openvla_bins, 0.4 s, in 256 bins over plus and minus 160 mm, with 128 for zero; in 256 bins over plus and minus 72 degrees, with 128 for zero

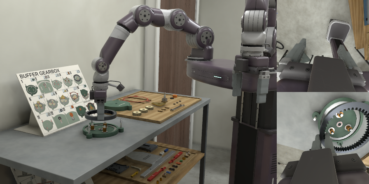R -162 106 1412, -2 98 21, -7 -21 98, 15. L 339 11 1006, -1 98 20, -42 -19 89, 94. Base. Camera 483, 1 -98 -20

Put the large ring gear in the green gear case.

127 157 135 129 128 128 1 128 128 128 128 128 128 255 128 128 128
